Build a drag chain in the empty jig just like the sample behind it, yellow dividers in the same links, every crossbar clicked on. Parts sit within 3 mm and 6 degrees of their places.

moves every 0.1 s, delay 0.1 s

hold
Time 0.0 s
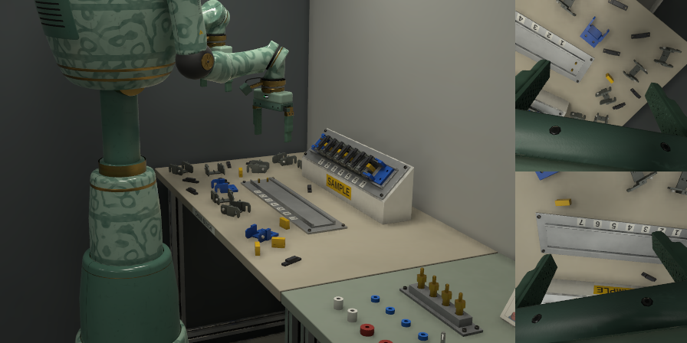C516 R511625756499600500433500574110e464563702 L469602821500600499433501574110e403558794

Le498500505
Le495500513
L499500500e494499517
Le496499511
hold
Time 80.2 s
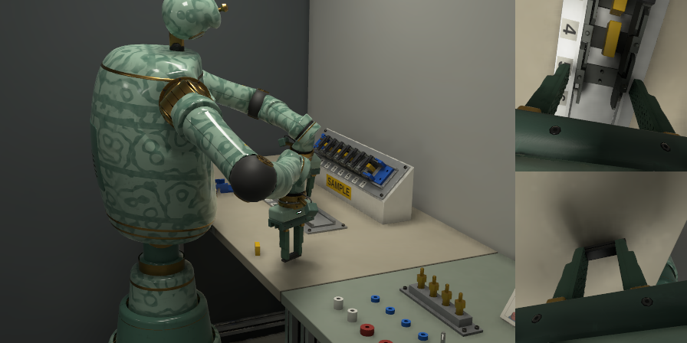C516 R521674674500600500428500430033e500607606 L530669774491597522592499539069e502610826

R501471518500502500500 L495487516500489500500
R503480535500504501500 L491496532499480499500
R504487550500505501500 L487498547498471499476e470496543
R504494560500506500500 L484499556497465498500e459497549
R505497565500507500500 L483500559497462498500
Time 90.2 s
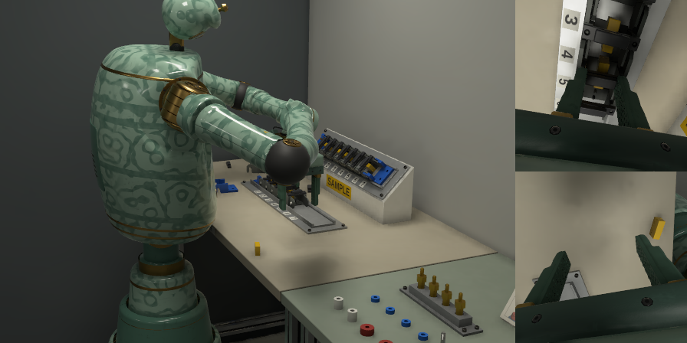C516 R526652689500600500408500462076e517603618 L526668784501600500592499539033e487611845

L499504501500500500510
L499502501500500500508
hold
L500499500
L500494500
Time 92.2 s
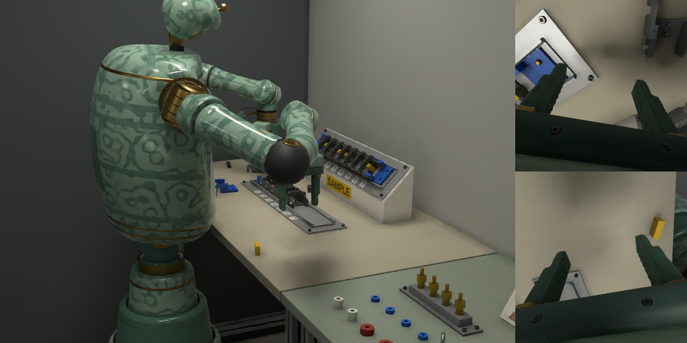C516 R526652690500600500408500462076e517603618 L507665858500600499537500593076e437592867

L488505552501484500500
L491507535501489500500
L495506519501494500500
L498503507
hold
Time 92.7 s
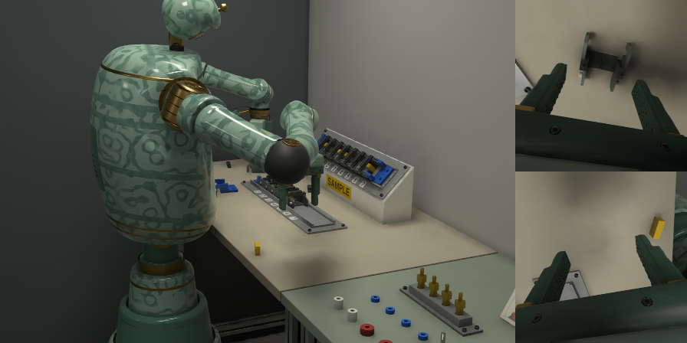C516 R526652690500600500408500462076e517603618 L503668875500600500520500598076e434591867

L500500499500500500500
hold
hold
L500509500500501500500
L500518500
L500522500
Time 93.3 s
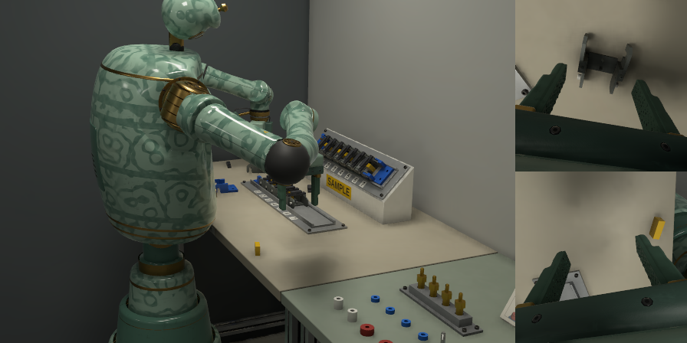C516 R526652689500600500408500462076e517603618 L503671875500600500520500598076e435592867

L500520500
L499514500
L499509499500500500460
L500505500500500500460
L500502500500500500460
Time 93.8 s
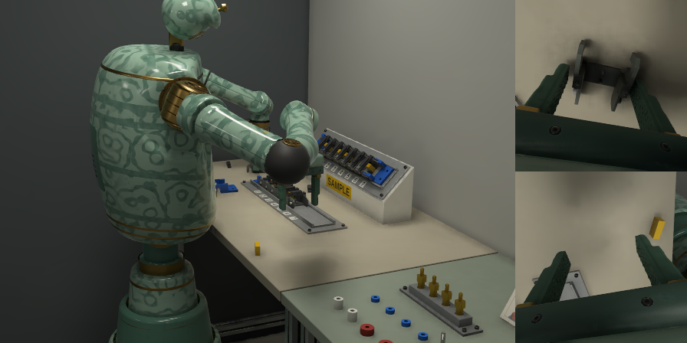C516 R526652689500600500408500462076e517603618 L503678875500600500520500598057e437595867

L500500500500500500490
L500498500500500500490
L500483500500500500490
L500467499
L502464492500502500500
L504471483500505500500
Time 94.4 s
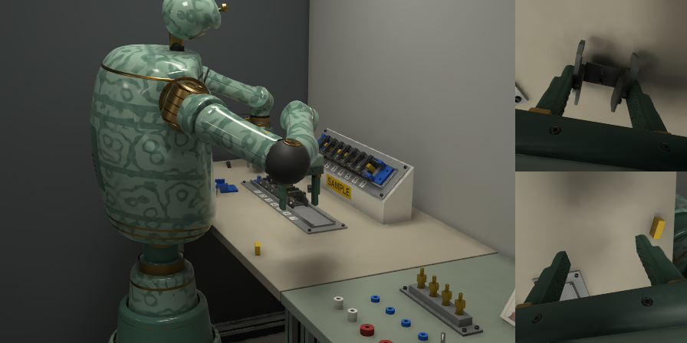C516 R526652690500600500408500462076e517603618 L503670875500600500521500598057e434591867

L509480467500509500500
L513487452500512500500
L515494441500514501500
L516498438500515501500
L517500437499516500500
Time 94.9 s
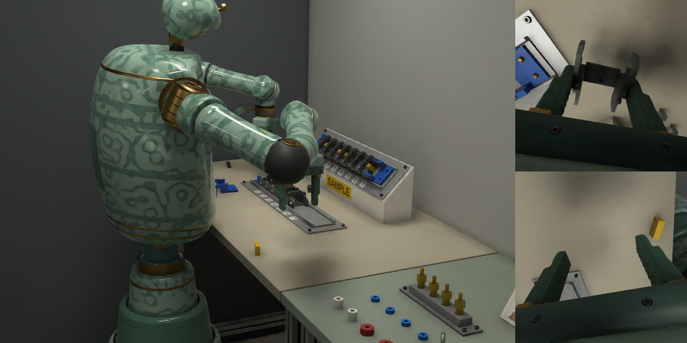C516 R526653689500600500408500462076e517603618 L509662852500600501539499592057e441595867

L517500436499516500500e537514494
L517500436500516500500
L517499437500516500500
L517500437499516500500
L517499437499516500500
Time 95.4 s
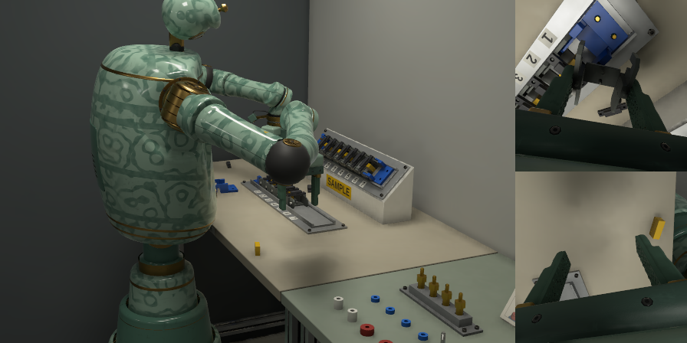C516 R526653689500600500408500462076e517603618 L519662819500600500564500577057e464603861

L516500437500516500500
L517499437500516499500
L517499437500516499500
L517499437499515499500
L516501439499515500500
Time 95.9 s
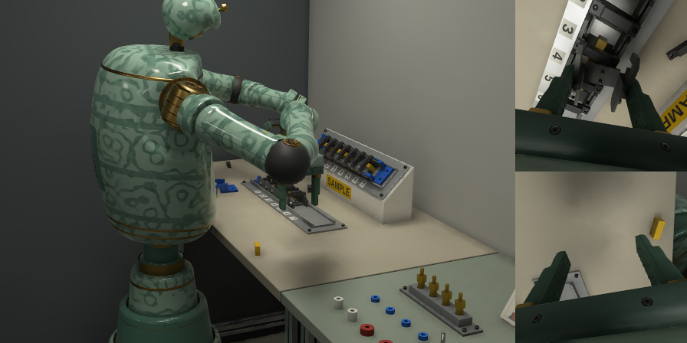C516 R526653689500600500408500462076e517603618 L528662785500600501583500556057e490608843

L515502445500514500500
L511503460500510499500
L507503475499506499500
L503502489
hold
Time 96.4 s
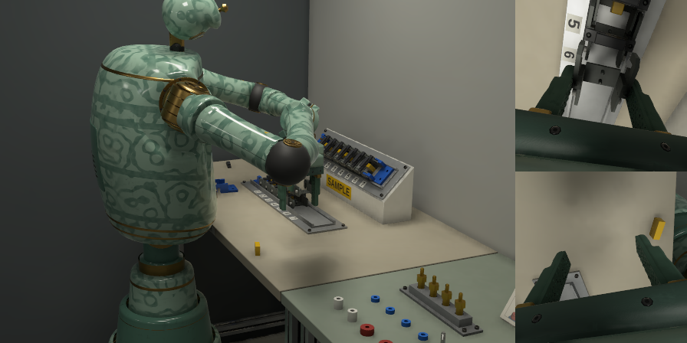C516 R526653689500600500408500462076e517603618 L534664763500600500592500539057e502610828

hold
hold
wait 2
L499500501
hold
hold
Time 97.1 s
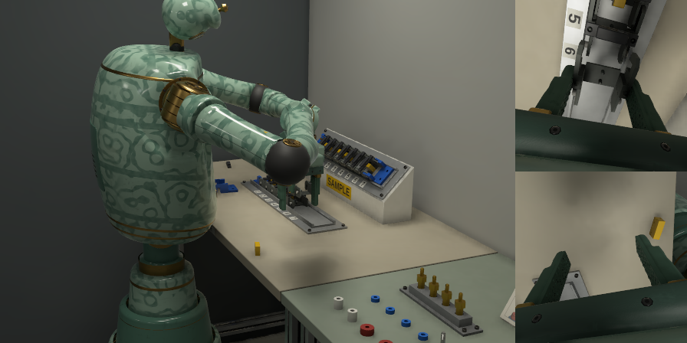C516 R526653689500600500408500462076e517603618 L534664763500600500592500539057e502610828

L499500500
hold
L499501500500501500500
L501507501501502500500
L502513501501503500500
L501515500
L500512499500501500500
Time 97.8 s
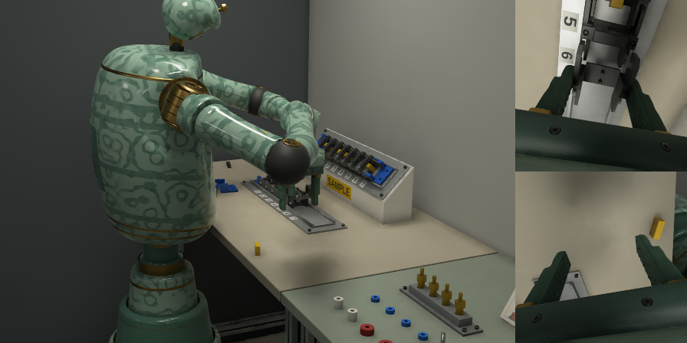C516 R526653689500600500408500462076e517603618 L535669763500600501593500537057e501613827

L498510499
L497508499e496509498
L498509500500499500500
L500510500500498500500
L500510500
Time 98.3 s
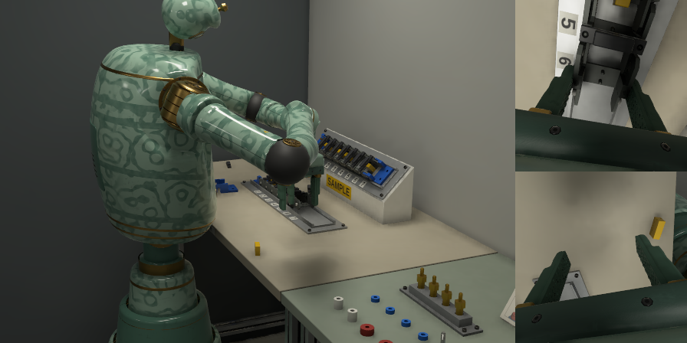C516 R526653689500600500408500462076e517603618 L534674763499600501593500538057e499617826

L500509500
L500505500
hold
hold
L500502500501500500510
L500500500501499500512
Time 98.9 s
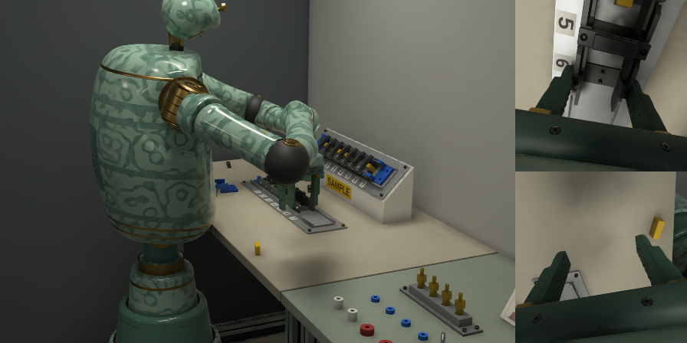C516 R526653690500600500408500462076e517603618 L534676763499600501593501538057e499618826

hold
L500496500500500499500
L499482500
L499468502
L497473508500498500500
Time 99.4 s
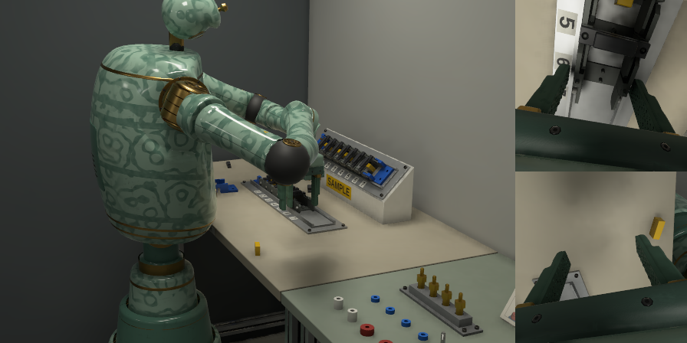C516 R526652690500600500408500462076e517603618 L534671763500600501592500538069e500614827

L493486516500495501500
L486495531500491501500
L479497545500487500476
L475499554500484500500e462496546
L473500557500483500500e455496545
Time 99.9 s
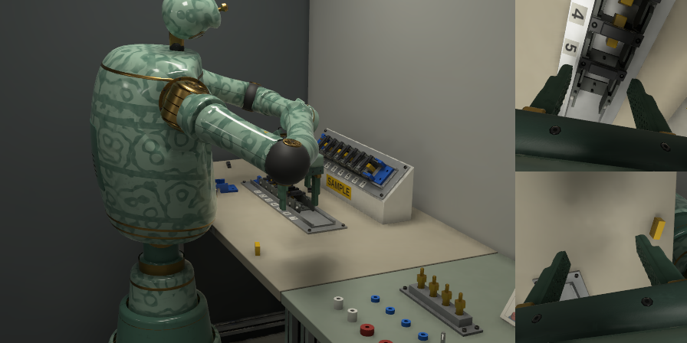C516 R526653689500600500408500462076e517603618 L528665778500600501586500552045e490609843

L473500559500482501500e450492542
L473499559500482501500
L473500559500482501500
L473500558500482500500
L473500558500483500500
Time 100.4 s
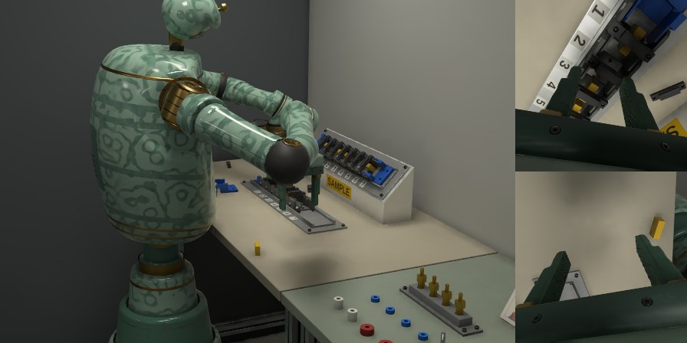C516 R526652690500600500408500462076e517603618 L514665809500600500565500576045e461603862

L473500558500483501500
L474500558500482501500
L474500558501482500500
L474499558501482500500
L474499558500483500500
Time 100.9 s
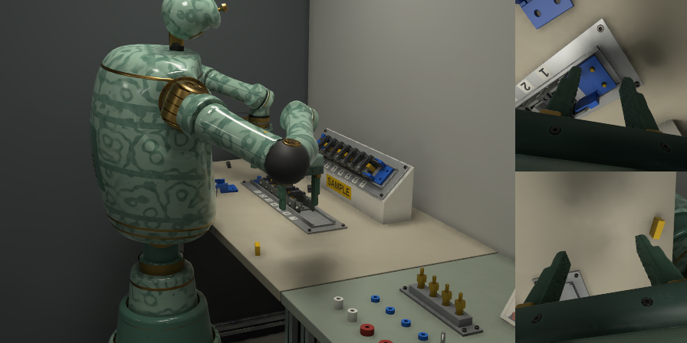C516 R526653690500600500408500462076e517603618 L500665840500600500538500593045e433591867

L474500558500483500500
L474500559500483500500
L474500558500482500500
L474500558501482500500
L475501555501483500500
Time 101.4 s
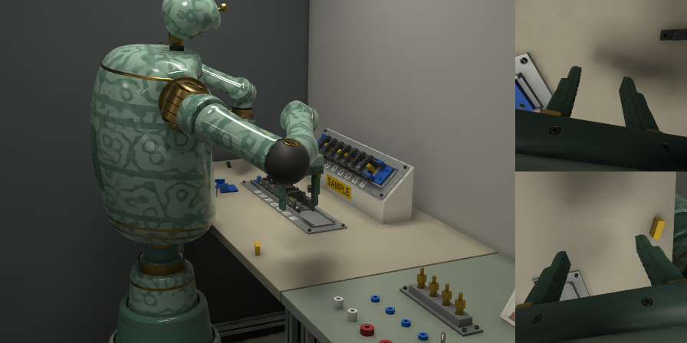C516 R526652690500600500408500462076e517603618 L486665871500600499507501600045e419581865

L478503550500485500500e492499498
L484505538500489500500
L490506524501493500500
L495505510
hold
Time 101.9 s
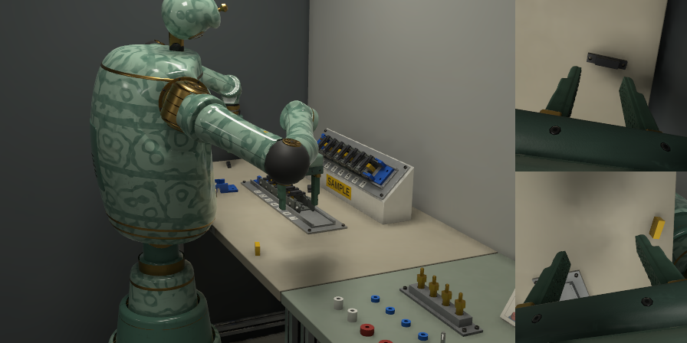C516 R526652690500600500408500462076e517603618 L477668891500600500486500599045e417581865

L500500500
hold
L500501500
L500510500
L499519501
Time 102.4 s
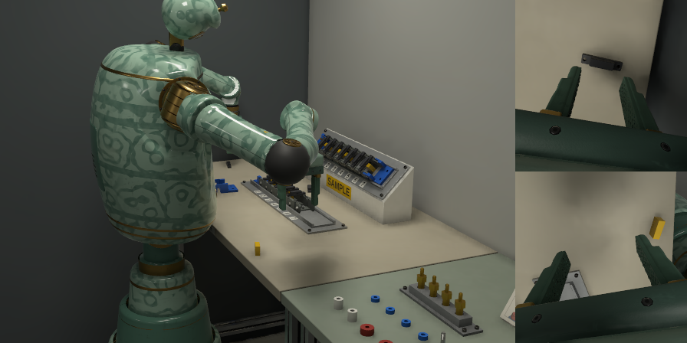C516 R526652689500600500408500462076e517603618 L477669891500600500486500599045e418581865

L499522502
L500521501500500500500
L500516500
L500511499500500500460
L499505500500500500460
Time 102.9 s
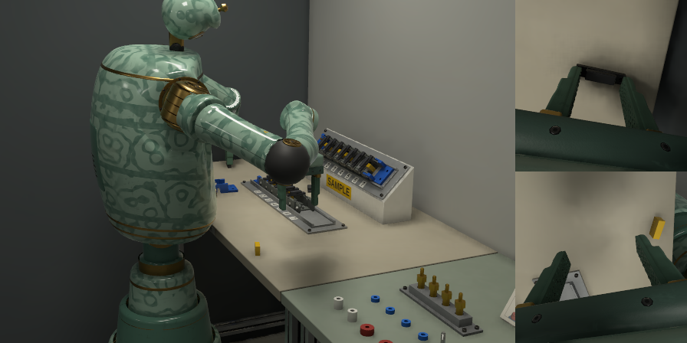C516 R526652690500600500408500462076e517603618 L477679892500600500486500599034e422585866

L499501500500500500466
hold
L500498500
L500484500
L501468498
L503464492500502500500
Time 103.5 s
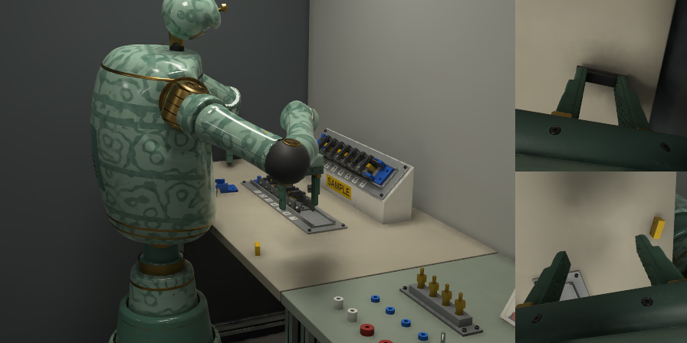C516 R526652690500600500408500462076e517603618 L477673892500600500486500599033e419582865

L506470484500505500500
L513480470500509500500
L520488455500513500500
L524495445499516500500
L525498442499517500500
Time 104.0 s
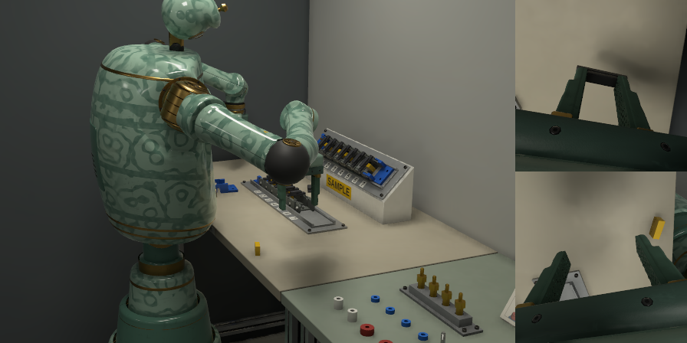C516 R526653689500600500408500462076e517603618 L485663873500600501504499600033e418581865

L525500442499518500500
L525500441500518500500
L525500442500517500500
L525499442500517500500
L526499441499517500500e543525500
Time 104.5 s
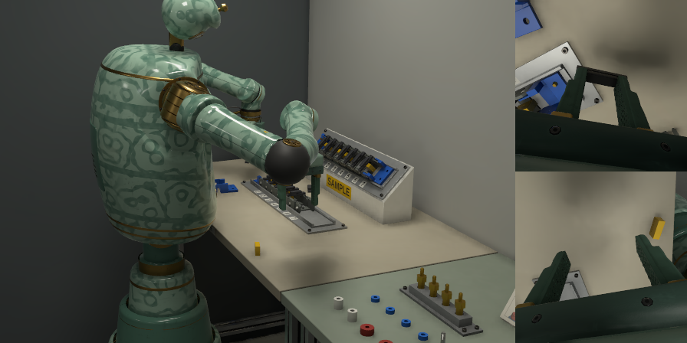C516 R526652690500600500408500462076e517603618 L499663843500600501535499594033e433591867

L526500441500518500500e550525496
L526500442500518500500e553524492
L525500442500517500500
L526499442499517500500
L526499441499517500500
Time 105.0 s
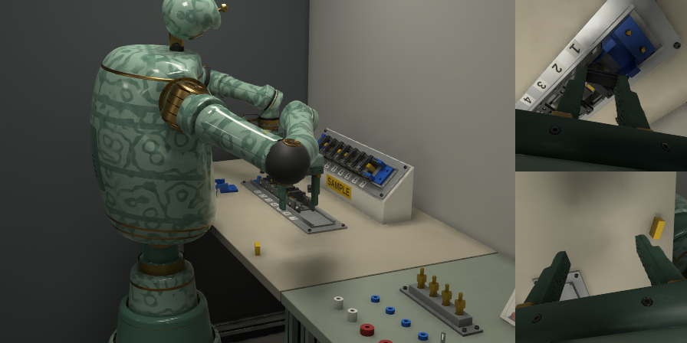C516 R526652690500600500408500462076e517603618 L513663812500600500562500578033e461603862

L525500441500518499500
L526500442500518499500
L526500442500517499500
L526499442499517499500
L524500444499516499500
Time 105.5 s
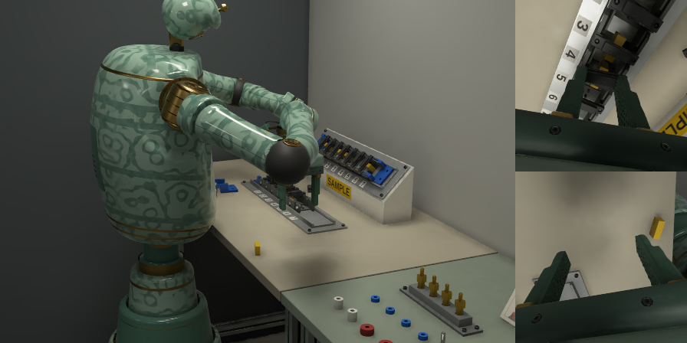C516 R526653690500600500408500462076e517603618 L527663781500600500584500555033e490609843

L522502449499515500500
L516503462500511500500
L510503476500507499500
L505502490499503499500
L501501497
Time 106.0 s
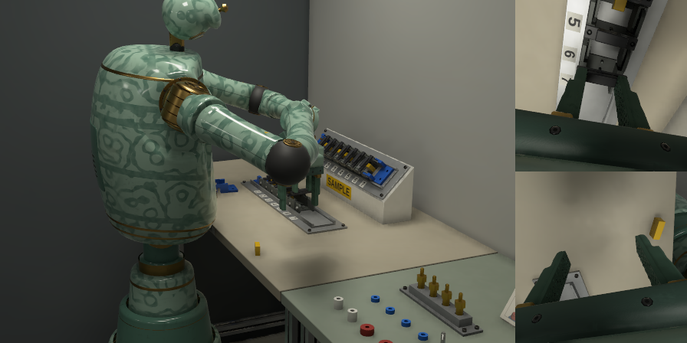C516 R526653689500600500408500462076e517603618 L534665763500600500592500539033e501611827

hold
hold
L500504500500501499500
L500508500500502499500
L500510500
L500510500
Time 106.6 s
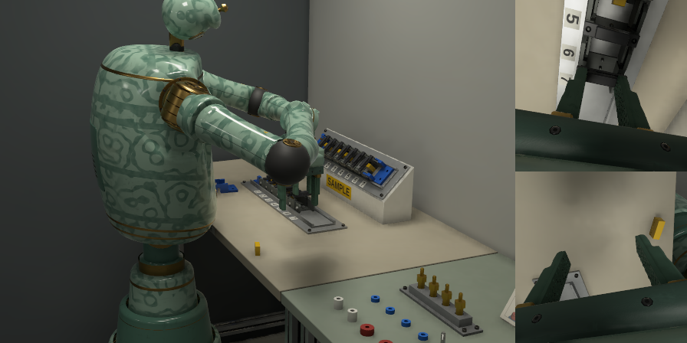C516 R526653689500600500408500462076e517603618 L534667763501600500593499538033e500614827

L500512500e496512497
L499515499
L499516500
L499512500
L499504500
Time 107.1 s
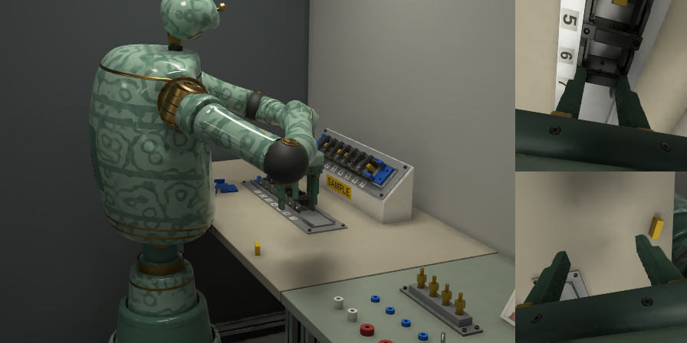C516 R526652690500600500408500462076e517603618 L535669763501600500593499538033e500616827

L500496500
L500494500
L499495500
hold
hold
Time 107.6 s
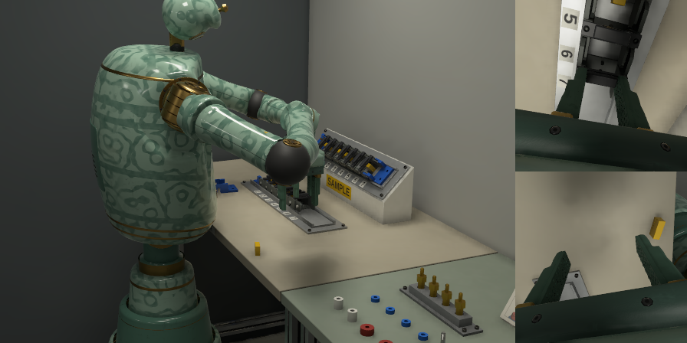C516 R526652689500600500408500462076e517603618 L535668763501600500593499538033e500615827

L500502500
L499503500500500500510
L499502500500500500508
hold
hold
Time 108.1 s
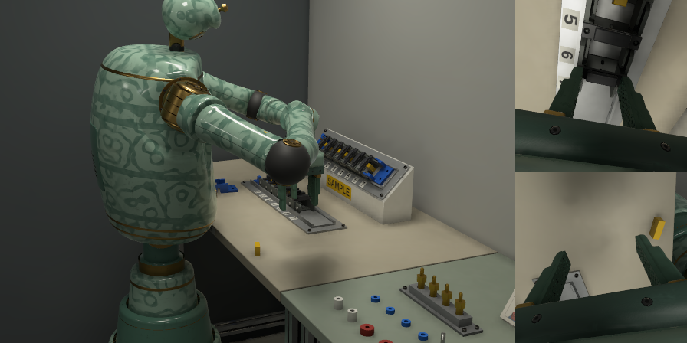C516 R526652689500600500408500462076e517603618 L535669763501600500593499538041e500615827

L500499500
L500491500
L500476501
L502443507
L505418516499499500500e507442516
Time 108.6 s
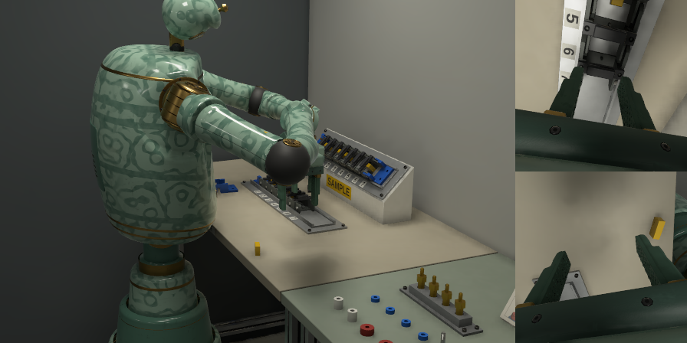C516 R526653689500600500408500462076e517603618 L535657764501600500593499538041e502607829

L508426531498498499500e494451526
L511451543497497499535e482473532
L514477552496497500500
L516492556495497499500
L515499557495497499500
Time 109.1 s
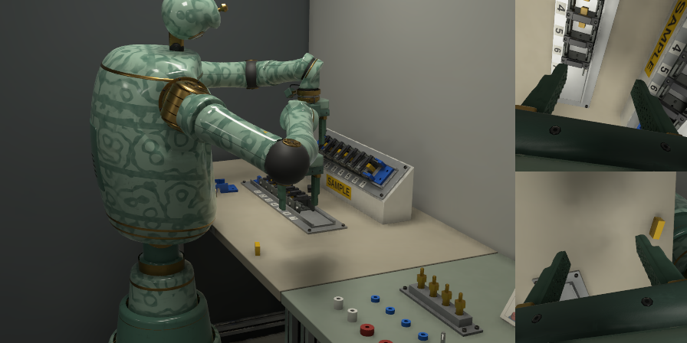C516 R526653690500600500408500462076e517603618 L541635786503600493591500542076e493594844

L515499557496496498500
L515499557496496498500
L515500557496496498500
L516500557496497498500
L516500557496497498500
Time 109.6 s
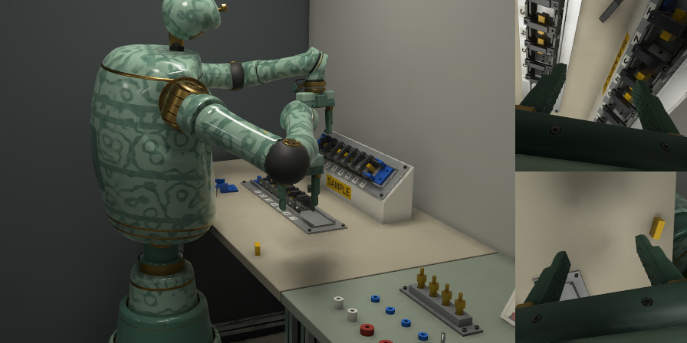C516 R526652690500600500408500462076e517603618 L549634817507599485588500547076e480597854

L516499556496497497500
L516499556497496497500
L515499554497496497500
L514499550497497498500
L511499537498498498500
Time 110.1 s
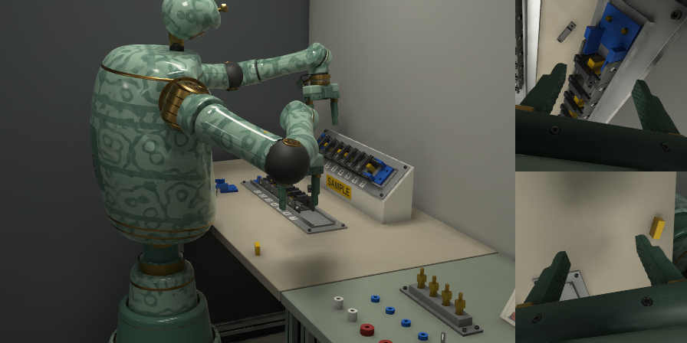C516 R526652690500600500408500462076e517603618 L556634846512597479585501552076e479597855

L507499522
L503499509500499499500
L501499503
hold
hold
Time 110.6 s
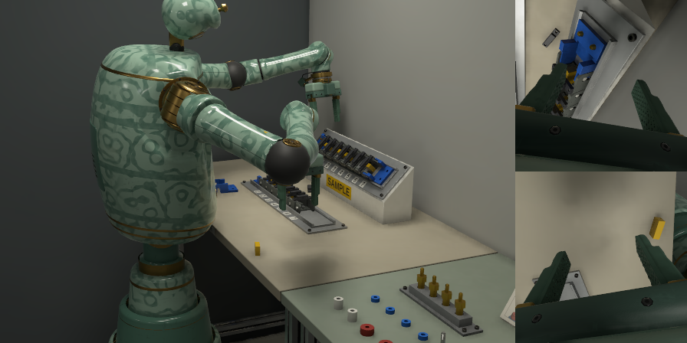C516 R526653690500600500408500462076e517603618 L558634852514597478585500553076e480596854

hold
hold
L500499499
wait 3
B500503499
B499511499
B497522500
